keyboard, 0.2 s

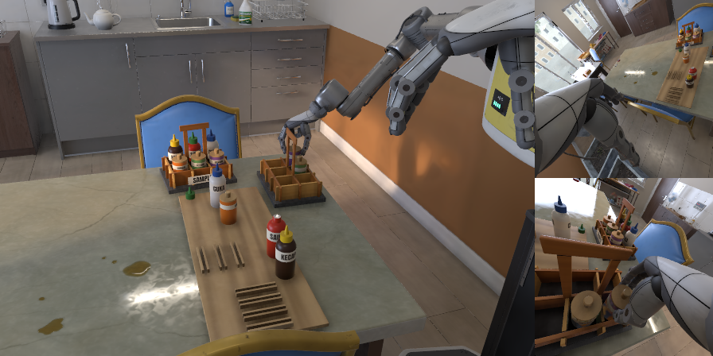R 101 655 1439, -5 99 -15, -94 0 34, 42, tips 14 21 134, 26 79 135, 7 80 135, -11 46 61. L 204 173 449, 0 100 0, 94 0 -34, 104, tips 9 10 133, 25 -112 135, 7 -113 135, -11 -113 131. Base. Camera 763, 1 47 88, 100 -1 0

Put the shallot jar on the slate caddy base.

R> f11 s1 x15
